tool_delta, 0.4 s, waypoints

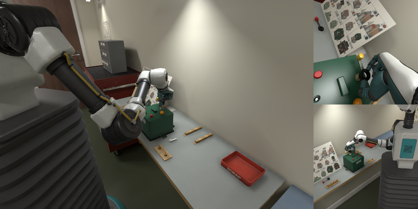R 26 378 760, -1 100 1, 34 -1 94, 15, tips 17 26 107, 17 66 108, 7 45 63, -10 43 56, -22 42 51. Base. Camera 1333, -1 44 90, 100 3 0

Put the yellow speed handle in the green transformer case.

R500500503501501494485t502519492i504480489m500500500r500499500l501500500 B500500500
